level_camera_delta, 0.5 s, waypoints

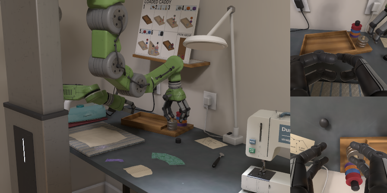R 144 568 1877, 7 100 6, -80 2 59, 49, tips 18 -32 146, 18 32 147, -18 32 146, -18 -32 146. L -62 536 1927, 68 44 58, 65 0 -76, 0, tips 0 0 146, 18 -11 108, -18 -11 108, -18 11 108. Base. Camera 665, 0 24 97, 100 0 0

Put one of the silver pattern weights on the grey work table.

R485497561497500504501t500499500i500501500m500501500r500499500 L500500501500500500500t500500500i500500500m500500500r500500500 B500500500
